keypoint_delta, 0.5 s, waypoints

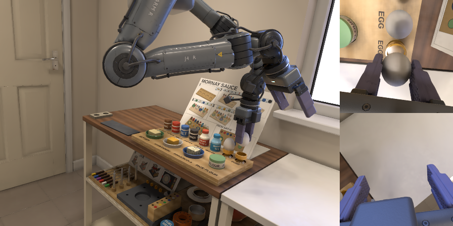R 370 158 716, 61 79 9, 25 -9 -96, 94. L 305 338 916, 0 100 0, 78 0 63, 43. Base. Camera 453, 2 27 96, 100 -9 0

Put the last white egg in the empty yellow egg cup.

R500500500500500501500500501 L500520495497500497507501504 B500500500
